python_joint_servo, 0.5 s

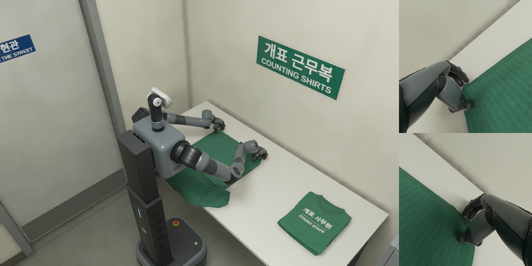R joints 37 31 -49 69 23 -49 48, 688 -187 17, -2 1 -100, 100 -1 -2, 45, tips 17 16 123, 26 77 124, 6 78 124, -15 78 121. L joints 40 36 -56 67 28 -44 49, 700 212 19, 0 0 -100, -100 0 0, 45, tips 17 -16 124, 26 -78 125, 6 -78 124, -15 -78 121. Torso joints 731. Base. Camera -641 -1172 1668, 48 58 -65, 75 -66 -4
right.servo_j([0.637, 0.541, -0.856, 1.201, 0.401, -0.856, 0.836])
right.gripper.move(0.045)
right.move_thumb(0.017, 0.016, 0.123)
right.move_index(0.026, 0.077, 0.124)
right.move_middle(0.006, 0.078, 0.124)
right.move_ring(-0.015, 0.078, 0.121)
left.servo_j([0.704, 0.620, -0.970, 1.166, 0.491, -0.771, 0.860])
left.gripper.move(0.045)
left.move_thumb(0.017, -0.016, 0.124)
left.move_index(0.026, -0.078, 0.125)
left.move_middle(0.006, -0.078, 0.124)
left.move_ring(-0.015, -0.078, 0.121)
torso.move(0.731)
base.move(0.000, 0.000, 0.000)

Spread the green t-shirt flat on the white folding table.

right.servo_j([0.639, 0.534, -0.859, 1.185, 0.399, -0.846, 0.836])
right.gripper.move(0.019)
right.move_thumb(0.018, 0.035, 0.120)
right.move_index(0.025, 0.067, 0.123)
right.move_middle(0.006, 0.072, 0.123)
right.move_ring(-0.015, 0.071, 0.121)
left.servo_j([0.705, 0.607, -0.974, 1.142, 0.489, -0.758, 0.858])
left.gripper.move(0.038)
left.move_thumb(0.017, -0.022, 0.123)
left.move_index(0.026, -0.074, 0.125)
left.move_middle(0.006, -0.076, 0.124)
left.move_ring(-0.015, -0.073, 0.121)
